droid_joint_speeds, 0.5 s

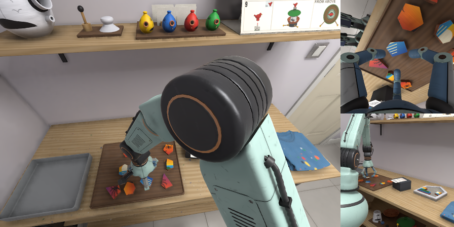R joints -39 27 116 -11 31 39, 321 273 69, 0 -1 -100, 99 15 0, 56, tips 0 -36 137, 31 18 137, -31 18 137. Torso joints 266. Base. Head -8 45. Camera 54 199 717, 70 -10 -71, -14 -99 0

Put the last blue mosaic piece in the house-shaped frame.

[-0.02, 0.10, -0.02, -0.04, -0.07, 0.02, 0.61, 0.000, 0.000, 0.000, 0.000, 0.000, 0.000, 0.000, 0.000, 0.000, 0.000, 0.000, 0.000, 0.000, 0.00, 0.00]
